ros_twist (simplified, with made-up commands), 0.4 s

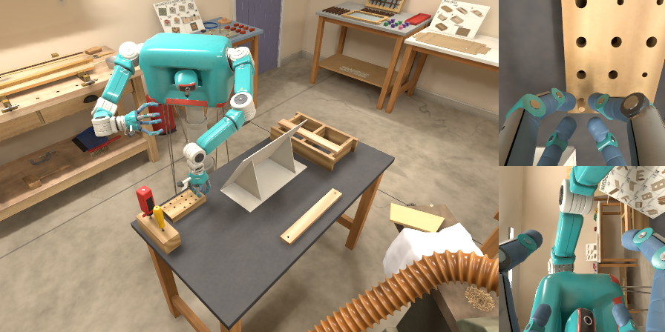R 445 -11 346, -41 91 1, -65 -29 -70, 92, tips 0 -53 123, 53 0 123, 0 53 123, -53 0 123. L 562 168 58, -1 1 -100, 15 -99 -1, 20, tips 0 17 123, 17 0 123, 0 -16 123, -17 0 123. Base. Camera 1493 502 1033, -75 -10 -65, -13 99 1

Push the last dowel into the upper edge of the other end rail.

right_twist: {linear: {x: 0.000, y: 0.000, z: 0.000}, angular: {x: 0.00, y: 0.00, z: 0.00}}
right_gripper: {position: 0.092}
right_thumb: {thumb_x: 0.000, thumb_y: 0.000, thumb_z: 0.000}
right_index: {index_x: 0.000, index_y: 0.000, index_z: 0.000}
right_middle: {middle_x: 0.000, middle_y: 0.000, middle_z: 0.000}
right_ring: {ring_x: 0.000, ring_y: 0.000, ring_z: 0.000}
left_twist: {linear: {x: -0.001, y: -0.001, z: -0.024}, angular: {x: 0.00, y: 0.00, z: 0.00}}
left_gripper: {position: 0.020}
left_thumb: {thumb_x: 0.000, thumb_y: 0.000, thumb_z: 0.000}
left_index: {index_x: 0.000, index_y: 0.000, index_z: 0.000}
left_middle: {middle_x: 0.000, middle_y: 0.000, middle_z: 0.000}
left_ring: {ring_x: 0.000, ring_y: 0.000, ring_z: 0.000}
cmd_vel: {linear: {x: 0.000, y: 0.000}, angular: {z: 0.000}}
